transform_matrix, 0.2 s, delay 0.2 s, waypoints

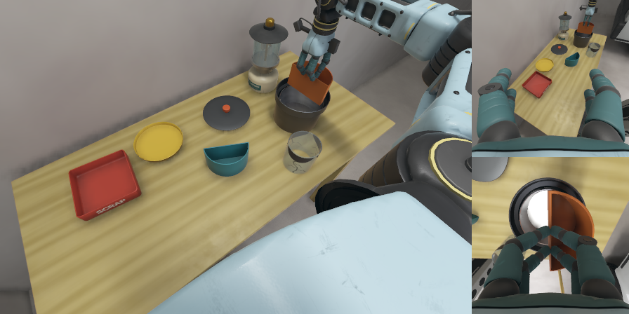R 450 -557 200, 0 -4 -100, 10 -99 4, 0, tips 19 -6 130, 19 7 130, -19 6 131, -19 -7 131. L 350 278 450, 45 -76 -47, -87 -49 -5, 112, tips 19 66 131, 19 -66 131, -19 -66 131, -19 66 131. Base. Head -35 58. Camera 109 -40 632, 43 -30 -85, -57 -82 0
right matrix: 0.995 0.097 -0.002 0.450 0.096 -0.994 -0.041 -0.557 -0.006 0.041 -0.999 0.200; gripper: 0.000; thumb: 0.019 -0.006 0.130; index: 0.019 0.007 0.130; middle: -0.019 0.006 0.131; ring: -0.019 -0.007 0.131
left matrix: 0.194 -0.870 0.453 0.350 -0.433 -0.491 -0.756 0.278 0.880 -0.049 -0.472 0.450; gripper: 0.112; thumb: 0.019 0.066 0.131; index: 0.019 -0.066 0.131; middle: -0.019 -0.066 0.131; ring: -0.019 0.066 0.131
base: 0.000 0.000 0.000
head: -0.610 1.011

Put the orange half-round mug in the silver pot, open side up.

right matrix: 0.995 0.097 -0.001 0.450 0.097 -0.995 -0.018 -0.557 -0.003 0.018 -1.000 0.150; thumb: 0.019 0.009 0.122; index: 0.019 -0.022 0.111; middle: -0.019 -0.024 0.111; ring: -0.019 0.023 0.110
left matrix: 0.193 -0.870 0.454 0.349 -0.432 -0.491 -0.757 0.278 0.881 -0.050 -0.471 0.450
